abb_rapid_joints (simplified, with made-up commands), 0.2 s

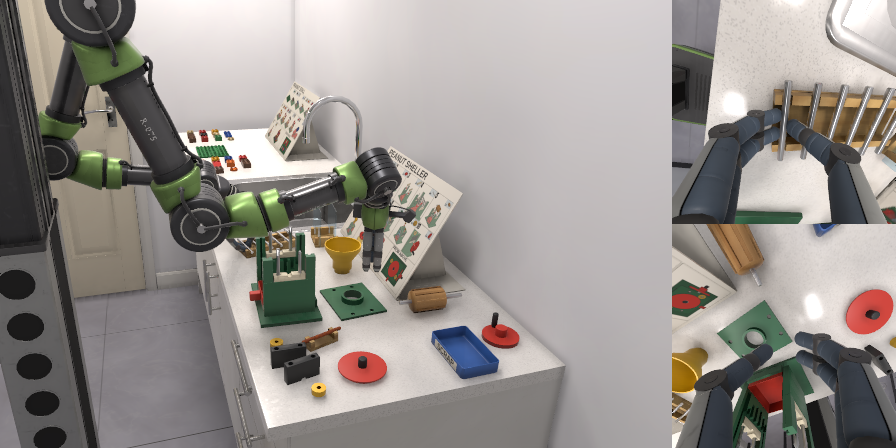R joints 2 14 92 36 -89 117, 577 -169 151, 0 0 -100, -41 -91 0, 24, tips 0 -21 145, 12 20 147, -12 20 147. L joints 0 -29 110 -18 -34 -156, 372 247 29, 17 4 -99, 96 23 17, 4, tips 0 11 145, 12 -11 147, -12 -11 147. Torso joints 839. Base. Camera 124 -1182 709, 31 86 -39, 94 -33 3
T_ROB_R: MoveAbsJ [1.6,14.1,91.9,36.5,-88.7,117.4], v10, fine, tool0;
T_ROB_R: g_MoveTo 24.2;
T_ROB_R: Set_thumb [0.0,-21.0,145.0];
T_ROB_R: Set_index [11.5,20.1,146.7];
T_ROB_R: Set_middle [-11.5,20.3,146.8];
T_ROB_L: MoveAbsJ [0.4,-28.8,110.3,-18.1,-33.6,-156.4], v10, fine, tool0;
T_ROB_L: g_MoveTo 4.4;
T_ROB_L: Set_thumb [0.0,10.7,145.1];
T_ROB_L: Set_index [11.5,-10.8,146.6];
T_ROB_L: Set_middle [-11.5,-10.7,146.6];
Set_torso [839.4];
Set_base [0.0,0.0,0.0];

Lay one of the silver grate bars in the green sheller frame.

T_ROB_R: MoveAbsJ [1.6,14.1,92.0,36.5,-88.8,117.4], v10, fine, tool0;
T_ROB_R: g_MoveTo 24.3;
T_ROB_R: Set_thumb [0.0,-20.4,144.9];
T_ROB_R: Set_index [11.5,20.2,146.6];
T_ROB_R: Set_middle [-11.5,19.7,146.7];
T_ROB_L: MoveAbsJ [0.4,-28.9,111.0,-17.8,-34.1,-156.8], v20, fine, tool0;
T_ROB_L: g_MoveTo 0.0;
T_ROB_L: Set_thumb [0.0,5.9,143.0];
T_ROB_L: Set_index [11.5,-7.4,144.8];
T_ROB_L: Set_middle [-11.5,-6.5,144.8];
Set_base [0.1,0.0,0.0];
